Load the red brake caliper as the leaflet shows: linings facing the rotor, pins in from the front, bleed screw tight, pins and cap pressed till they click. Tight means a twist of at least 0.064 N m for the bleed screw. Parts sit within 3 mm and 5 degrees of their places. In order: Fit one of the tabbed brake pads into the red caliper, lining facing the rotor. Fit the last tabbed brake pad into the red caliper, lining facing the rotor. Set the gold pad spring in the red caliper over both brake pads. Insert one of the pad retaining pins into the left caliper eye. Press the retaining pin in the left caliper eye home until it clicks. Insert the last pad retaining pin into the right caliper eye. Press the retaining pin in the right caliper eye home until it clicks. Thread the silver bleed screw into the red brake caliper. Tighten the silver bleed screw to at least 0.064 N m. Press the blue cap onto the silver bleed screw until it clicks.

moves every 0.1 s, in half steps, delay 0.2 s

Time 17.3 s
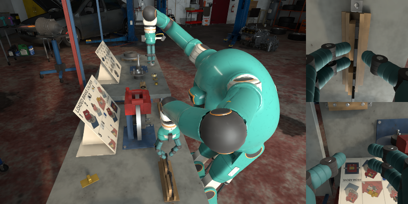C530 R493583508500600500512500401030t500476646i512522646m488522646e520546574 L515654398500600500599500510012t500514644i512484645m488484645e536570331

L500516500i500498501m500498501
hold
hold
Lt500497500i500504500m500504500
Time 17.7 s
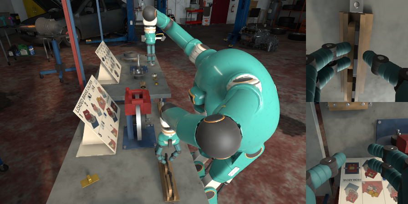C530 R493583508500600500512500401030t500476646i512522646m488522646e520546574 L515659398500600500599500510017t500518645i512483646m488483646e535572331

hold
Lt500496500i500505500m500505500
Lt500496500i500505500m500505500
Li500505500m500505500
Lt500496500i500505500m500505500
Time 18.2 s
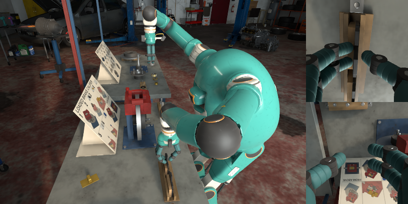C530 R493583508500600500512500401030t500476646i512522646m488522646e520546574 L515658398500600500599500511009t500514645i512488646m488488646e535572331

Lt500496501i500505500m500505500
Li500505500m500505500
Lt500496498i500503498m500504498
Lt500487493i500510495m500510495
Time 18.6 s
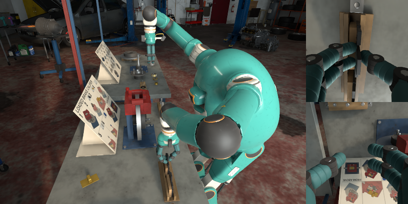C530 R493583508500600500512500401030t500476646i512522646m488522646e520546574 L514658398500600500599500511002t500511646i512492647m488492647e535572331

Lt500478487i500516491m500516491
Lt500477486i500518491m500518491
Lt500477487i500519491m500519491
hold
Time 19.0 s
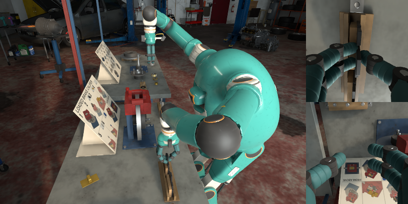C530 R493583508500600500512500401030t500476646i512522646m488522646e520546574 L514659398500600500599500511000t500509645i512493646m488493646e535572331

hold
L502480500
L502458500e510470497
L502442500498498500500e512462498
L502434502498492500500e515464496
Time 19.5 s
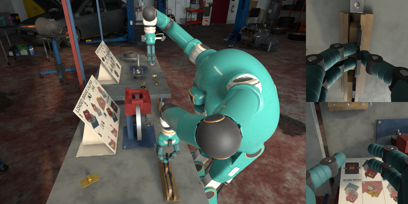C530 R493583508500600500512500401030t500476646i512522646m488522646e520546574 L514656398500600500599500511000t500509645i512493646m488493646e536569331

L497420506500474500500e517458496
L495414507500458500500e516458502
L490408511500446502500e511454508
L490414517500440500500e503458510
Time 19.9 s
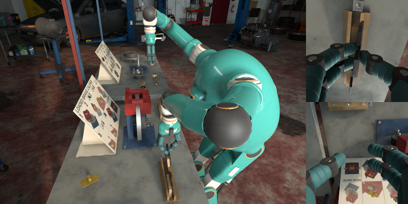C530 R493583508500600500512500401030t500476646i512522646m488522646e521546574 L514640398500600500597501524000t500509645i512493646m488493647e539560331

L485418522500438502500
L484424524500438502500
L482432526500438500500
L480436527500438500500
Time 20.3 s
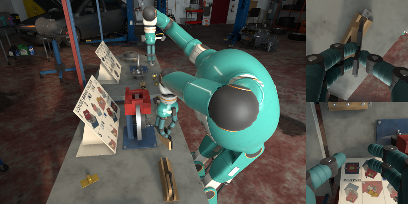C530 R493583508500600500512500401030t500476646i512522646m488522646e520546574 L512622402498600499577502564000t500509645i512493646m488493647e538552334

L480442529500438500500e477466535
L479444531498436500500e476462537
L477446533498436500500e476464539
L475448535500436502500
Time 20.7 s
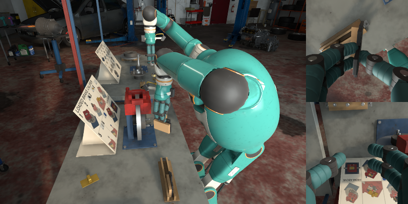C530 R493583508500600500512500401030t500476646i512522646m488522646e520546574 L507608408499600497538503592000t500509645i512493646m488493647e534545341

L473452536498436502500
L472454538498436500500
L472458540500438500500
L470460540500438500500e483466548
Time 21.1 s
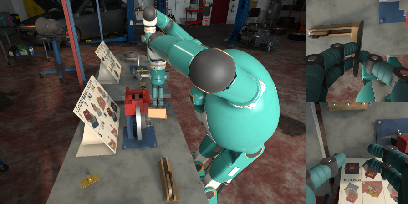C530 R493583508500600500512500401030t500476646i512522646m488522646e520546574 L502597416500600495490505599000t500509645i512493646m488493647e528538350

L470462542498436500500
L467464546498436500500
L465468547500438498500
L463468549500438498500
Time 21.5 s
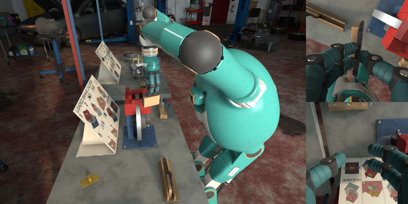C530 R493583508500600500512500401030t500476646i512522646m488522646e520546574 L495588426503600495445506583000t500509645i512493646m488493647e524531362

L460470553500436500500e484476566
L459476557498436500500e486478571
L457482562500438500500e479488576
L452490566500438500500e479496576
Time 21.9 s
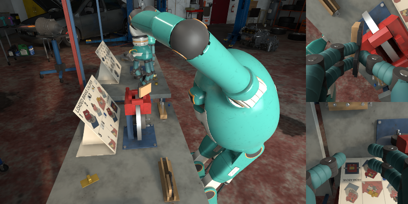C530 R493583508500600500512500401030t500476646i512522646m488522646e520546574 L487582437506600497412507548000t500509645i512493646m488493647e520527376

L450512566500440498500e475506577
L452530564500446498500m500519489
L468540542500460500500
L485538518500476500500
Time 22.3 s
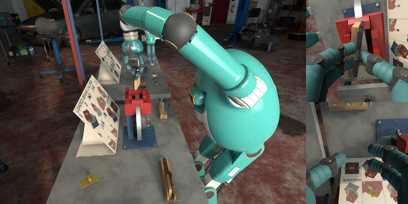C530 R493583508500600500512500401030t500476646i512522646m488522646e520546574 L477582452509600499400509503000t500509645i512493646m488493647e515528394

L497522504502490502500
hold
L500498500
L500498500500500500500
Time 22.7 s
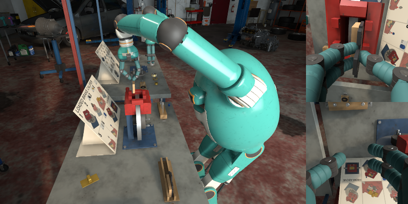C530 R493583508500600500512500401030t500476646i512522646m488522646e520546574 L474589456508600501401509487000t500509645i512493646m488493646e514530395

L500500500
L502510500501500496500
L504520501499500494500
L502524500
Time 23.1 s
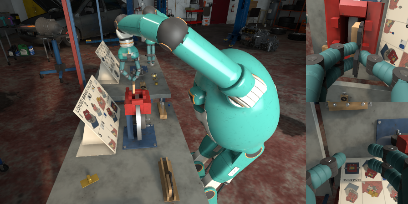C530 R493583508500600500512500401030t500476646i512522646m488522646e520546574 L474590456509600501401509487000t500509645i512493646m488493646e513531395

L496524499500500498500
L492522499
L488520498
L492520499
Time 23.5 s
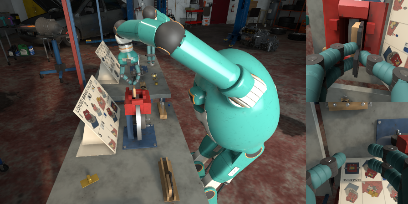C530 R493583508500600500512500401030t500476646i512522646m488522646e520546574 L473596456512599501402512487000t500509645i512493646m488493646e511533395

L496522499
L498526500
L500532500
L500536500
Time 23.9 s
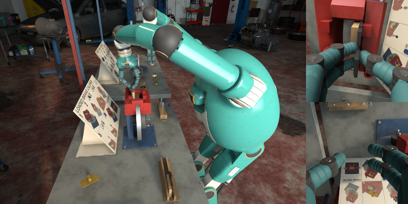C530 R493583508500600500512500401030t500476646i512522646m488522646e520546574 L472601456512599501402512487000t500509645i512493646m488493646e510536395

L500536498
L500528500
L498520500
L498510500
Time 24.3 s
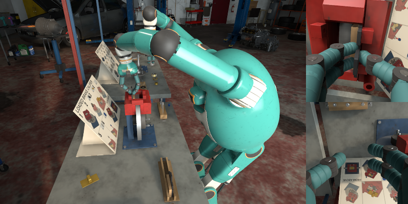C530 R493583508500600500512500401030t500476646i512522646m488522646e520546574 L473608456512599501401512487000t500509644i512493646m488493646e508538395

hold
hold
L498500500t500489495i500510496m500510496
Lt500500499i500501500m500501500
Lt500502500i500499500m500499500
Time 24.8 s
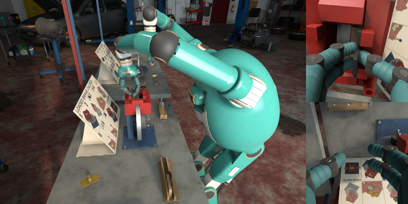C530 R493583508500600500512500401030t500476646i512522646m488522646e520546574 L473610456512599501401512487000t500509644i512493647m488493646e508539394

Lt500503500i500498500m500498500
Lt500503500i500497499m500497499
Lt500505500i500494499m500495499
Lt500503500i500493499m500494499
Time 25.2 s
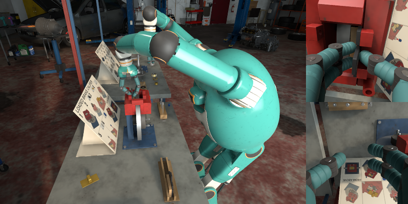C530 R493583508500600500512500401030t500476646i512522646m488522646e520546574 L472609456512599501401512487005t500512645i512490647m488490647e508539394

L502500500t500502501i500495500m500496500
L502490500t500504501i500495501m500495501
L500468500
L500448498500502500500t500508500i500493500m500493500
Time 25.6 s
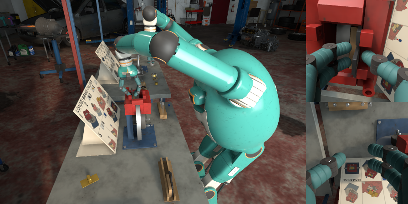C530 R493583508500600500512500401030t500476646i512522646m488522646e520546574 L473609456512599501401512487014t500516645i512484646m488484646e508539394

L502436498500506500500m500494500e517472507
L513438482500520500500t500505500
L529448454500540502500
L540466433500554502500
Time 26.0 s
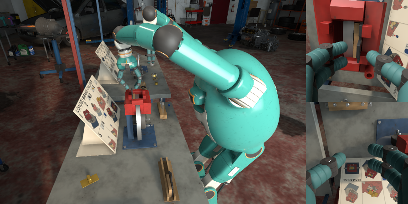C530 R493583508500600500512500401030t500476646i512522646m488522646e520546574 L474596454512599500401512494028t500523645i512478647m488478647e512533394

L543492425500560502500
L541510429500562502500
L538518435500562502500
L535520440500562502500e521508438
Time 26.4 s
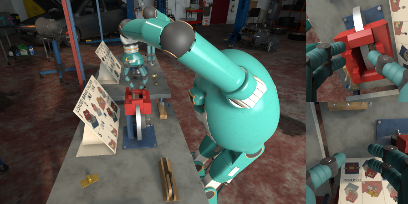C530 R493583508500600500512500401030t500476646i512522646m488522646e520546574 L482593439508600496408509537029t500524646i512477646m488477647e517531377

L532524444500560502500
L532524446500562500500
L532526446500562500500
L530526448502562500500
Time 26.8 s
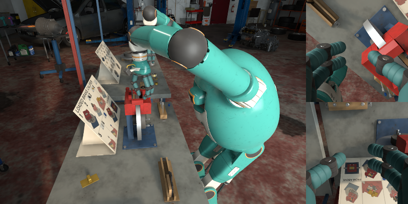C530 R493583508500600500512500401030t500476646i512522646m488522646e520546574 L489598426504600494435508576029t500524646i512477646m488477647e521534363

L529528450502562500500
L527528451502562500500e531520450
L527528453502562500500
L529530454500562500500
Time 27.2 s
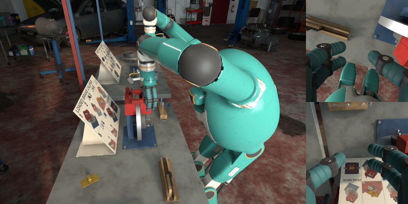C530 R493583508500600500512500401030t500476646i512522646m488522646e520546574 L495604414501600494477506597029t500524646i512477646m488477647e527540350

L527532451500562500500
L527534451502562498500
L527534453502562498500
L527536453500562498500e546522460
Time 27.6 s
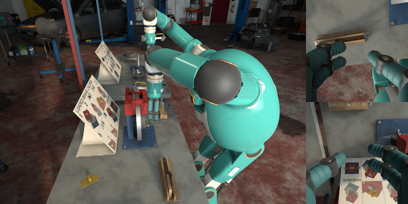C530 R493583508500600500512500401030t500476646i512522646m488522646e520546574 L501611404499600496524504597029t500524646i512477646m488477647e535546339

L527538451500562498500e552520461
L527542451502562498500e554524463
L527544451500564498500
L527550449500562498500
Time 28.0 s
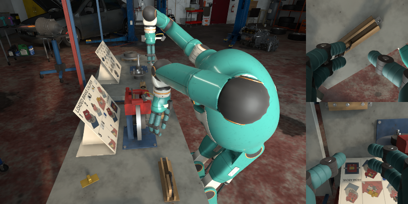C530 R493583508500600500512500401030t500476646i512522646m488522646e520546574 L507619393498600498566502575029t500524646i512477646m488477647e546552330

L527556449500562498500
L527562451500560498500
L527570455500558498500
L521568465500548498500
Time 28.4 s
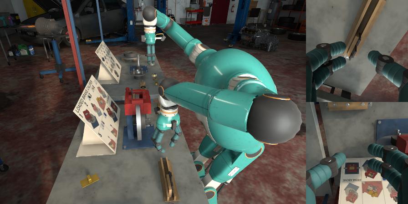C530 R493583508500600500512500401030t500476646i512522646m488522646e520546574 L513632382499600500593501537029t500524646i512477646m488477647e558557324

L511554479498532500500
L503534492498518500500
L500514498
L500504500
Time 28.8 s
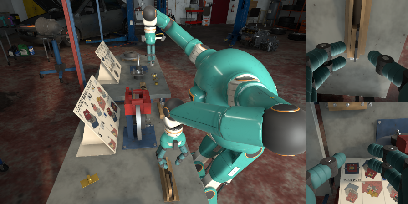C530 R493583508500600500512500401030t500476646i512522646m488522646e520546574 L516644377500600500599500511029t500524646i512477646m488477647e561561322

hold
hold
L501512490t500495500i500505500m500505500
L505524482
L505534482t500495500m500505500
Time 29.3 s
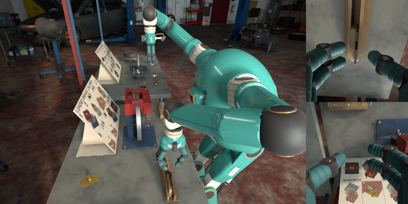C530 R493583508500600500512500401030t500476646i512522646m488522646e520546574 L516644377500600500599500511029t500524646i512477646m488477647e561561322

L502538486t500497499m500502499
L501538492500502500500t500492497i500506498m500506498
L501536496t500498500i500501500m500502500
L500532500t500495499i500504499m500504499
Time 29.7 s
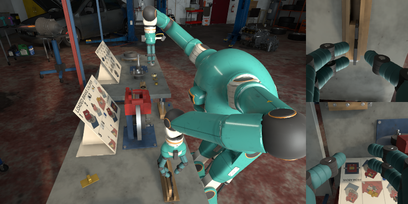C530 R493583508500600500512500401030t500476646i512522646m488522646e520546574 L517652373500600500599500511019t500518645i512482646m488482646e561564321

L500528500t500504502i500499501m500498501e485504504
L500516500i500499501
Lt500504501
hold
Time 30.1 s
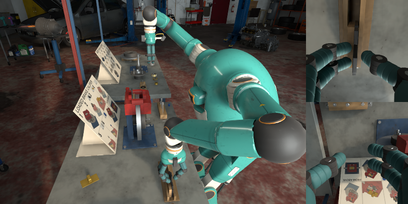C530 R493584508500600500512500401030t500476646i512522646m488522646e520547574 L517659373501600500599499510014t500515645i512485646m488485646e558565322

Lt500496500i500504500m500503500
Lt500495500i500505500m500504500
Lt500495500i500505500m500504500
Lt500495500i500505500m500504500
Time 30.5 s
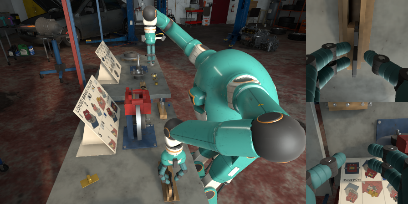C530 R493583508500600500512500401030t500476646i512522646m488522646e520547574 L517659373500600500599500510015t500516646i512485647m488484646e558565322

Lt500495500i500505500m500504500
Lt500495500i500506500m500505500
Lt500495500i500506500m500505500
Lt500500499i500501499m500505500
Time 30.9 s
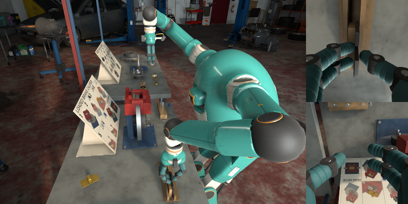C530 R493583508500600500512500401030t500476646i512522646m488522646e520547574 L517659373500600500600500510004t500510646i512490647m488489646e558565322

Lt500495498i500505498m500503499
Lt500485492i500512494m500510495
Lt500476487i500519491m500515492
Lt500475485i500520489m500518490
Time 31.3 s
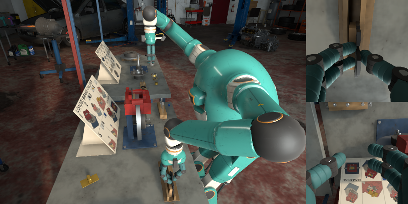C530 R493583508500600500512500401030t500476646i512522646m488522646e520547574 L517659373500600500600500510002t500510646i512491647m488491647e558565322

Lt500476486i500520490
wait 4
L500498500
hold
hold
L500478500
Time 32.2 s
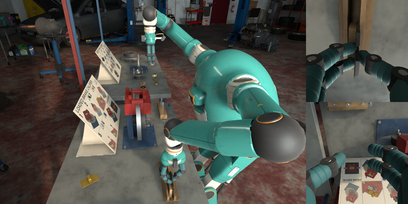C530 R493583508500600500512500401030t500476646i512522646m488522646e520547574 L517659373500600500600500510000t500508645i512492647m488492646e558565322

L500456500
L500444500
L500434502
L497416510
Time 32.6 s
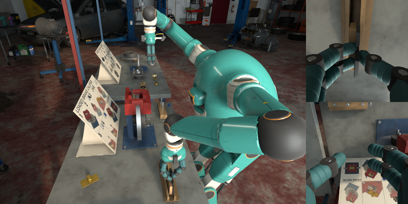C530 R493583508500600500512500401030t500476646i512522646m488522646e520547574 L517651373500600500600500510000t500508645i512492647m488492646e562562321

L493400521500500502500
L485392536
L479392549e463466515
L473398563500500502500
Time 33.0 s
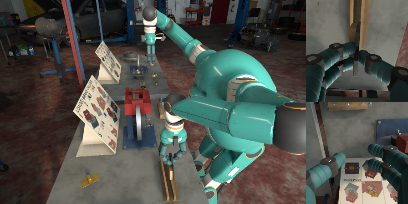C530 R493583508500600500512500401030t500476646i512522646m488522646e520547574 L515630378499600500600501510000t500508645i512492647m488492646e564558322

L469404572
L466410580
L464414584500498502500
L463422588
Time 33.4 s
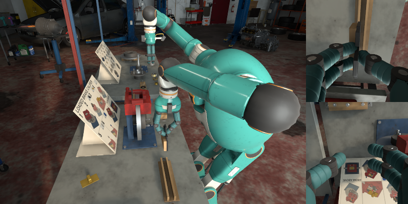C530 R493583508500600500512500401030t500476646i512522646m488522646e520546574 L509609393498600499599502510000t500508645i512492647m488492646e549549330

L460428593502500502500e426454568
L458434597501500504500e430452579
L457438599499500504500e433456587
L457444601e438462594
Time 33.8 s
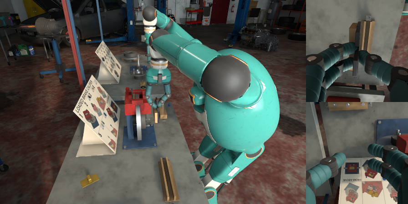C530 R493583508500600500512500401030t500476646i512522646m488522646e520546574 L500592413495600499599505511000t500508645i512492647m488492646e532539345

L455452605500500502500e446468597
L454462609499500504500e449476604
L454474609e454484607
L455500605501500504500e461494601
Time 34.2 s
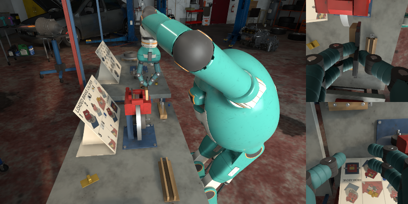C530 R493583508500600500512500401030t500476646i512522646m488522646e520546574 L491582437494600498599506511000t500508645i512492647m488492646e520532368

L459524591e465508586
L473536559e476512555
L486540526e485514522
L495526505
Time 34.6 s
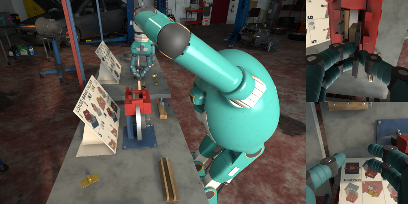C530 R493583508500600500512500401030t500476646i512522646m488522646e520546574 L483585456493600498599507511000t500508645i512492647m488492646e513533387

hold
L500500498500500502500
hold
L502500500
